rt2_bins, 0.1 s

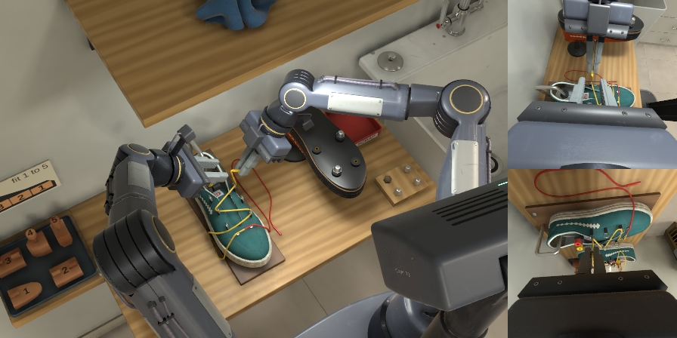R 533 -48 956, 0 57 -82, -100 0 0, 4. L 533 14 999, 0 -75 -66, -100 0 0, 28. Base. Camera -103 317 2135, 45 -28 -85, -52 -86 1

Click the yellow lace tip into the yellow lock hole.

0 128 128 128 128 128 128 255 128 123 123 128 128 128 191 128 128 128
